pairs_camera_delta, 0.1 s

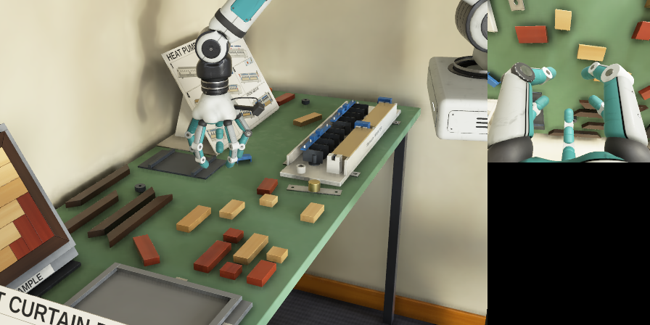R -57 -17 1500, 3 92 40, -96 13 -24, 75, tips 0 -46 147, 43 -14 146, 27 36 147, -27 37 147, -43 -14 146. Base. Camera 688, -3 -92 -40

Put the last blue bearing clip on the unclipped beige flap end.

position x=-1 y=+1 z=-1 rotation rx=+0.1 ry=+0.0 rz=+0.0 thumb thumb_x=+0 thumb_y=+0 thumb_z=+0 index index_x=+0 index_y=+0 index_z=+0 middle middle_x=+0 middle_y=+0 middle_z=+0 ring ring_x=+0 ring_y=+0 ring_z=+0 little little_x=+0 little_y=+0 little_z=+0 | base forward=-1 left=-14 turn_left=+0.0
